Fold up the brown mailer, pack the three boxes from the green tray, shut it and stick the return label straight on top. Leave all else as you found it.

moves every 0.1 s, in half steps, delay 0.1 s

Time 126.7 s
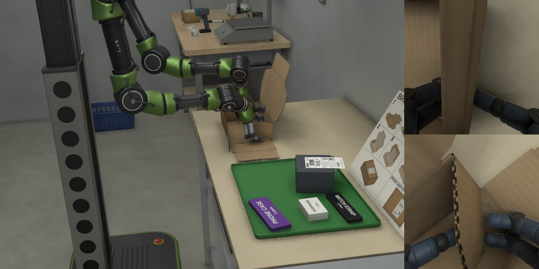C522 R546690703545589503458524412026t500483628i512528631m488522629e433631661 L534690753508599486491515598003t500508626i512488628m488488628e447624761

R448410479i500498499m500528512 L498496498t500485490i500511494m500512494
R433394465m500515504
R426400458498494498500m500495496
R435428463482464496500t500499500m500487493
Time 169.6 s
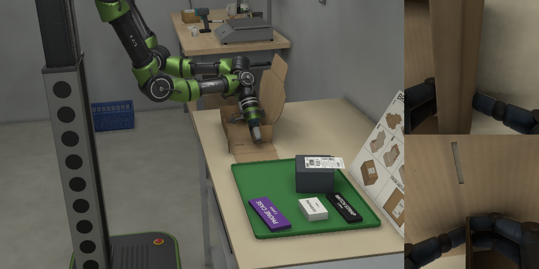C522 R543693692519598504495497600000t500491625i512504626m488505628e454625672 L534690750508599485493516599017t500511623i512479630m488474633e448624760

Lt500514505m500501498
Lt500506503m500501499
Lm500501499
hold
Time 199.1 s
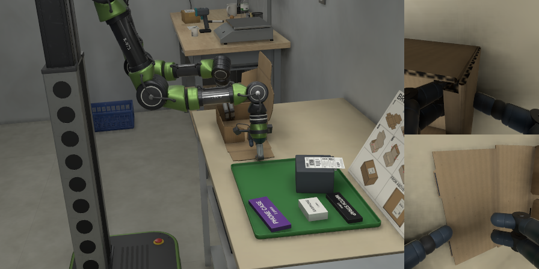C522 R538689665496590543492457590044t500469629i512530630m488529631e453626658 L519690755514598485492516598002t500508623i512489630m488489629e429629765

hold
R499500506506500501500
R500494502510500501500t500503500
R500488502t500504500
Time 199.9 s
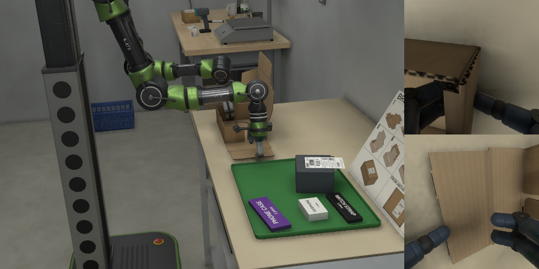C522 R538686665496589546492454588046t500466630i512530630m488529631e453626658 L519690755514598485492516598002t500508623i512489630m488489629e429629765

R499478512t500507499
R498478516
R498476518t500508498
R498478522
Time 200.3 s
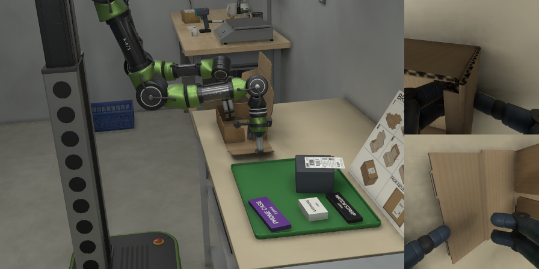C522 R538682666496589546492454589046t500467630i512530630m488529631e452626658 L519690755514598485492516598002t500508623i512489630m488489629e429629765

R498478524t500508498
R499480528t500508498
R497482528
R498490524t500508499
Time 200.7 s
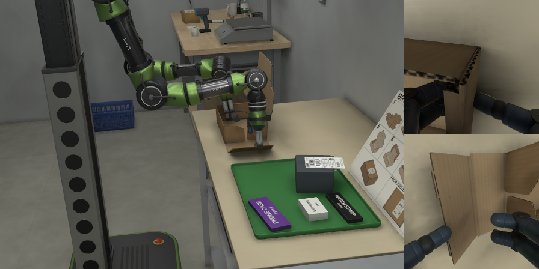C522 R537678668496589545492455589044t500468629i512530630m488529631e452626659 L519690755514598485492516598002t500508623i512489630m488489629e429629765

Rt500506500
hold
Rt500501502
Rt500500502
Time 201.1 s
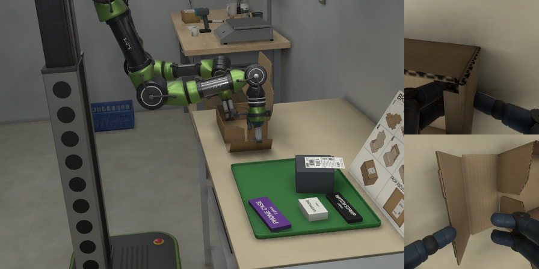C522 R537676670496589545492455589038t500474627i512530630m488529631e453626659 L519690755514598485492516598002t500508623i512489630m488489629e429629765

Rt500498503
R501506506t500498503
R500502498t500497503
R501502488t500497502
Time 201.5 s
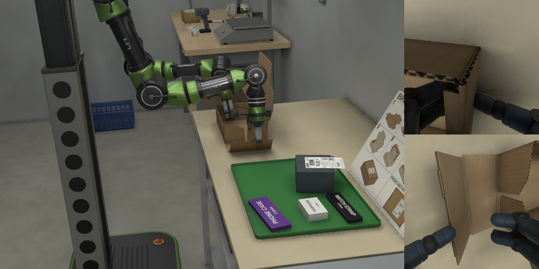C522 R537675670496589545492455589040t500473628i512530630m488529631e453626659 L519690755514598485492516598002t500508623i512489630m488489629e429629765

R502516478494500499500
R505532472486500499500t500499500
R503548470476500498500t500499499
R503556472472500497500
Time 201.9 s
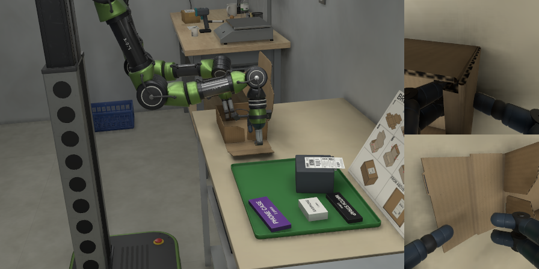C522 R537678667496590542492457590043t500470630i512530630m488529631e453627659 L519690755514598485492516598002t500508623i512489630m488489629e429629765

R502556482470500497500
R501550492474500497500
R499536506
R499522514
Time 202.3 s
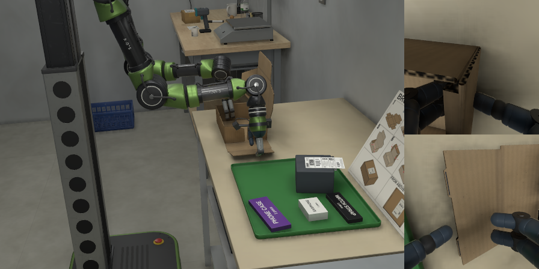C522 R538688663497596527491473596043t500469629i512530630m488529631e452627660 L519690755514598485492516598002t500508623i512489630m488489629e429629765

R500510522502500500500
R500502524506500501500
R499496526512500501500
R497492526514500501500
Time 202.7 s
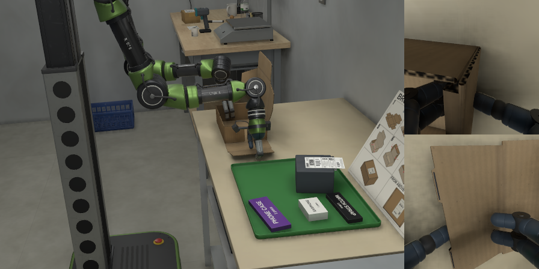C522 R538690666497597526491474596043t500469629i512530630m488529631e452627661 L519690755514598485492516598002t500508623i512489630m488489629e429629765

R498484520512500501500
R498474516510500501500
R499462514508500501500
R500454516506500501500
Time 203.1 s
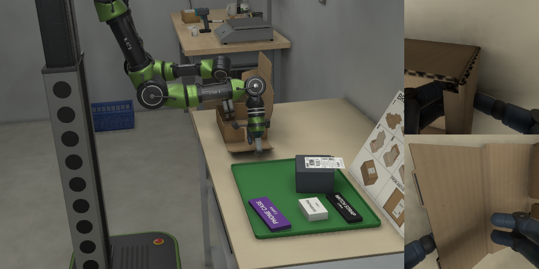C522 R537688670497594533491467594044t500469629i512530630m488529631e452627661 L519690755514598485492516598002t500508623i512489630m488489629e429629765

R500448522508500501500
R499444526510500501500
R499438532512500501500
R498436538514500501500
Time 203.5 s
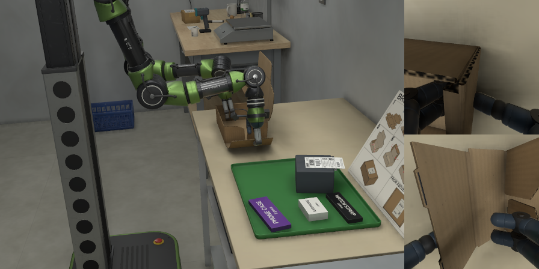C522 R537679673497593537491463592044t500469630i512530630m488529631e452627661 L519690755514598485492516598002t500508623i512489630m488489629e429629765

R497436548516500502500
R495440554518498504500
R494446560520498504500
R496452564522500504500t500502500
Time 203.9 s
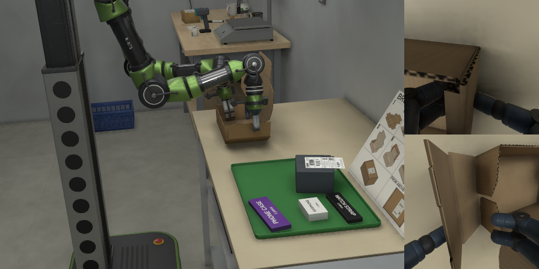C522 R536667681496589546492454589044t500468630i512530630m488529631e453626662 L519690755514598485492516598002t500508623i512489630m488489629e429629765

R495460568520500502500
R495468568518500502500
R494478564516500502500
R496486556514500501500
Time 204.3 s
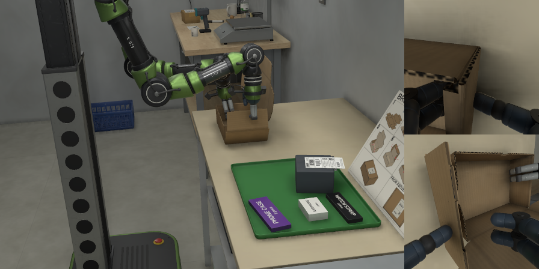C522 R535660693495583556492444582044t500469630i512530630m488529631e455626663 L519690755514598485492516598002t500508623i512489630m488489629e429629765

R496492536t500501499
hold
R500500504
hold
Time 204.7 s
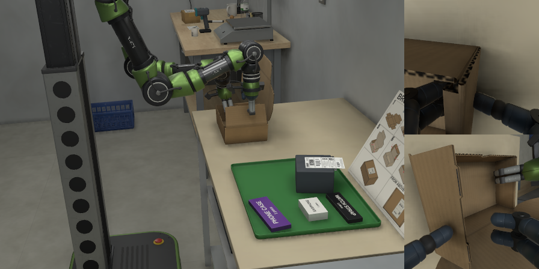C522 R534657701494579561493439579043t500470629i512530630m488529631e455625665 L519690755514598485492516598002t500508623i512489630m488489629e429629765

hold
R505494474504500496500
R508486444507500491500
R511478407511500487500t500499501
R514478381514498485500
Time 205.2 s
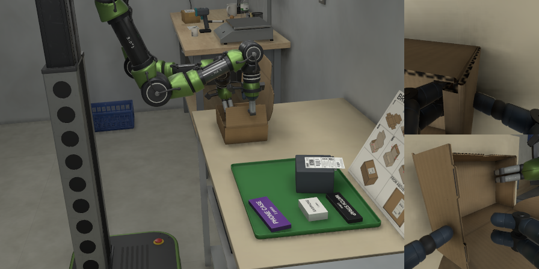C522 R535656697496578562491438578043t500470629i512530630m488529631e454626663 L519690755514598485492516598002t500508623i512489630m488489629e429629765

R513500367515498493500
R511528366512500505500
R509558374509500515500
R509578386504500517500
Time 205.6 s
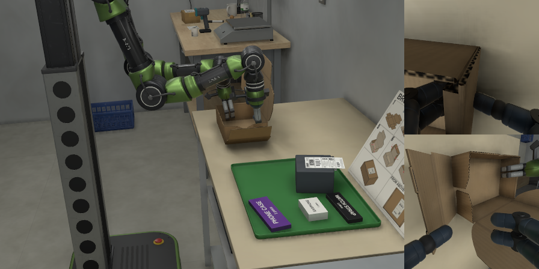C522 R537656675499573569488432572044t500469630i512530630m488529631e453626656 L519690755514598485492516598002t500508623i512489630m488489629e429629765

R507600414499500512500
R504616444493500505500
R500606476492500501500
R498584496490500499500
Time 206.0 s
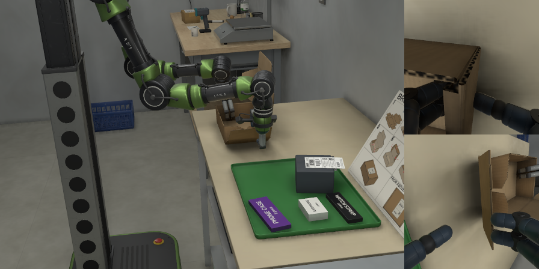C522 R538672658493571570493430571044t500469630i512530630m488529631e458624651 L519690755514598485492516598002t500508623i512489630m488489629e429629765

R499548506
hold
hold
hold
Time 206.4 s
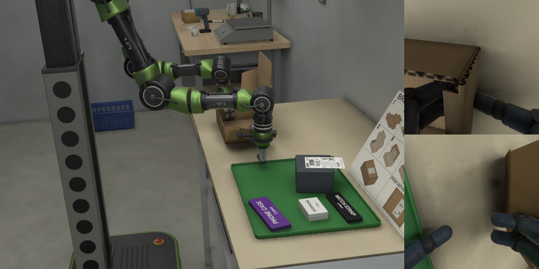C522 R538683657493574567493432573044t500469630i512530630m488529631e457624651 L519690755514598485492516598002t500508623i512489630m488489629e429629765

hold
hold
R499500514502500498500
R499498528504500498500
R498490544508500497500
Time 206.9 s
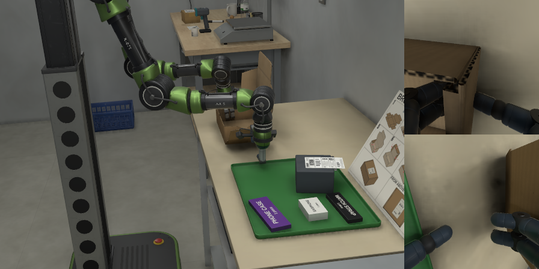C522 R538683658493574567493432573044t500469630i512530630m488529631e457625651 L519690755514598485492516598002t500508623i512489630m488489629e429629765

R497482554511500493500
R496474560513500489500
R496470560515500487500
R496472560517500492500
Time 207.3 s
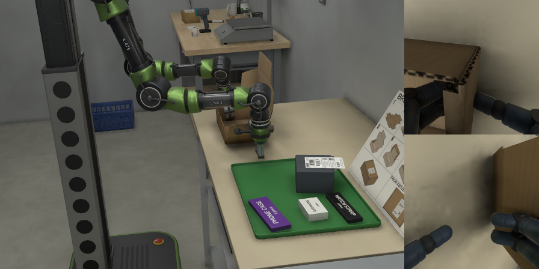C522 R538680666496570571490429569044t500469630i512530630m488529631e454626653 L519690755514598485492516598002t500508623i512489630m488489629e429629765

R496478564517500496500
R495484566516498500500m500501500
R495490568512498499500
R495496568508500497500i500500501
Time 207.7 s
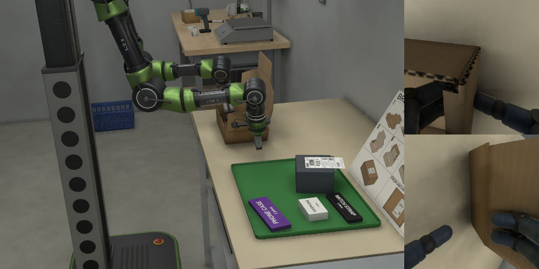C522 R537676678498563578487423562044t500469630i512530630m488529631e450627655 L519690755514598485492516598002t500508623i512489630m488489629e429629765

R495500566503500494500
R496500556499500492500
R498502544495500493500
R497502528484502496500
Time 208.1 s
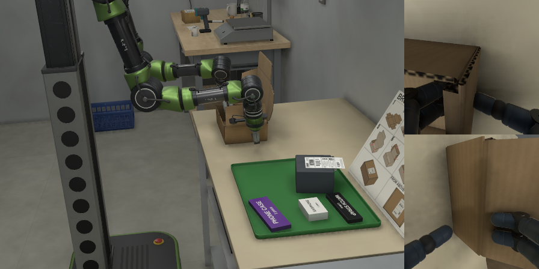C522 R536675689500560580484421560044t500469630i512530631m488530631e448628658 L519690755514598485492516598002t500508623i512489630m488489629e429629765

R498502516474504499500
R499502508466504501500
R499502508464506502500
R499504506462506502500
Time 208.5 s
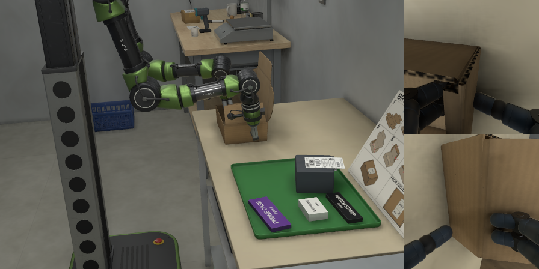C522 R536675692502570571484430570044t500469630i512529629m488530631e446628660 L519690755514598485492516598002t500508623i512489630m488489629e429629765

R500506504464504502500 L496526498
R500508504474502501500i500501503
hold
Ri500502504m500500501
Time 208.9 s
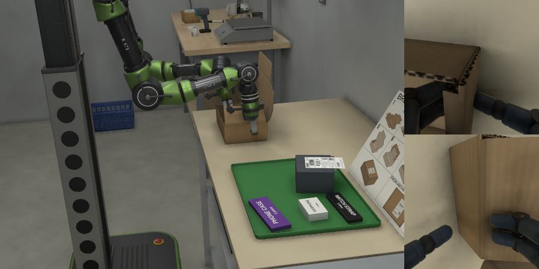C522 R536675692503583556487445583043t500469630i512529629m488530630e448628662 L519690755514598485492516598002t500508623i512489630m488489629e429629764

hold
hold
hold
R500514502498500502500i500503505m500499501
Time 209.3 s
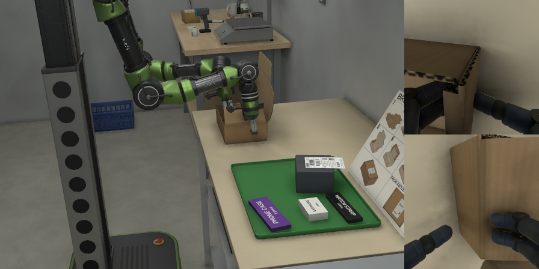C522 R536675692503584554487446583043t500469630i512529629m488530630e448628662 L519690755514598485492516598002t500508623i512489630m488489629e429629764

R500520502498500504500
R500522500495502506500
R500524500495502506500
R500524502
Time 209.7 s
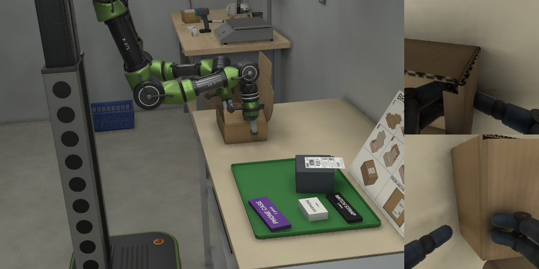C522 R535675692501584554488446583045t500469630i512532630m488530631e449628662 L519690755514598485492516598002t500508623i512489630m488489629e429629765

R500520502498500502500
Ri500497502m500499499
R500512500i500496501
hold
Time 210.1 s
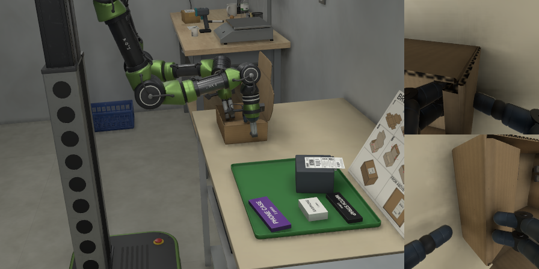C522 R535677692500584554489446584046t500469630i512534633m488531631e449627663 L519690755514598485492516598002t500508623i512489630m488489629e429629764

Ri500495500
Ri500494500m500498500
Ri500494499m500497500
Ri500493499
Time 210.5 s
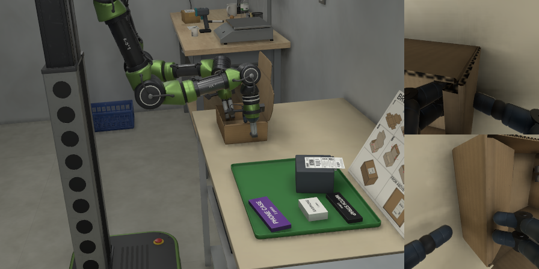C522 R535678692500584554489447584046t500469630i512533633m488531631e449627663 L519690755514598485492516598002t500508623i512489630m488489629e429629765

Ri500493499
Ri500494499
Ri500494499
Ri500495499
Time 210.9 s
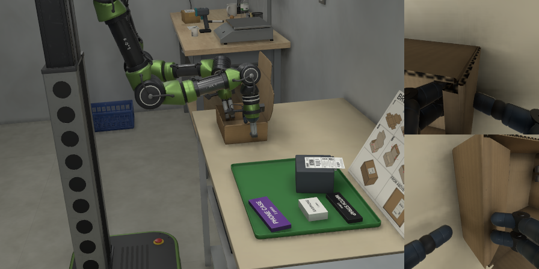C522 R535678692500584554489447584043t500469630i512530631m488529631e449627663 L519690755514598485492516598002t500508623i512489630m488489629e429629764

hold
Rm500501500
Rt500505500i500498500m500499500
R500502502502500500500t500512500i500499500m500499500
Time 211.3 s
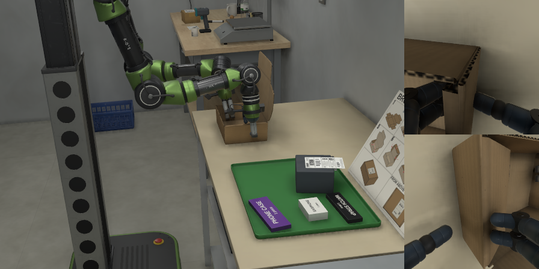C522 R535678692500584554489447584043t500469630i512530630m488529631e449627663 L519690755514598485492516598002t500508623i512489630m488489629e429629764

R500498504508500501500t500512499i500500501m500499500
R499496506516500504500t500504499
R499496506521498506500t500499498i500497500m500497499
R499496506525498507500t500497499
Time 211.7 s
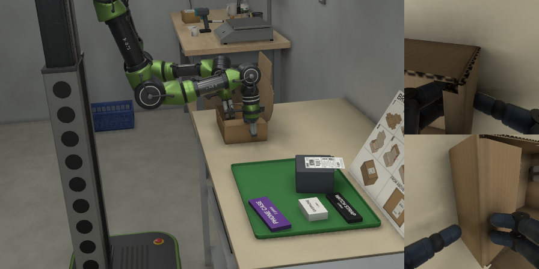C522 R535677693499582557489443581032t500480629i512530630m488528630e449627662 L519690755514598485492516598002t500508623i512489630m488489629e429629764

R499498506528498505500t500501499i500495499m500495499
R499498508528500505500i500496500
R499500508528500505500t500503499i500497500m500497500
R499498508526500505500t500503499i500497500m500497500
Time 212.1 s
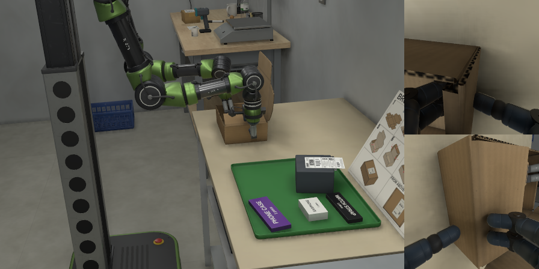C522 R535676694496571570491430571029t500479628i512525629m488524629e450627661 L519690755514598485492516598002t500508623i512489630m488489629e429629765

R499498506524500504500t500503499i500497500m500497500
R501498506522500504500t500503500i500497500m500497500
R501498508521498506500t500501501i500499501m500499501
R501498508518500506500t500501501i500499501m500499501
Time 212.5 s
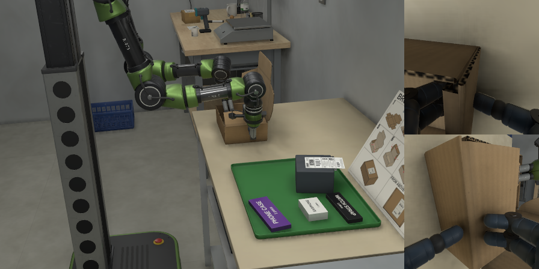C522 R535675696494560580493420559022t500482627i512522629m488520629e451627659 L519690755514598485492516598002t500508623i512489630m488489629e429629765

R499500506514500503500i500499500m500499500
R500500504t500502500i500498500m500498500
hold
Rm500498500
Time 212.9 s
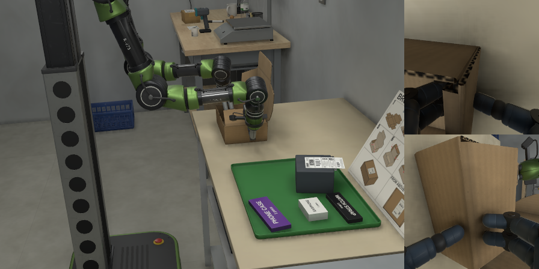C522 R534675697492552585495415552020t500483628i512520630m488519630e452627658 L519690755514598485492516598002t500508623i512489630m488489629e429629765

Rt500502500i500499500
Ri500499500
Ri500498500m500499500
Rt500502500m500498500
hold
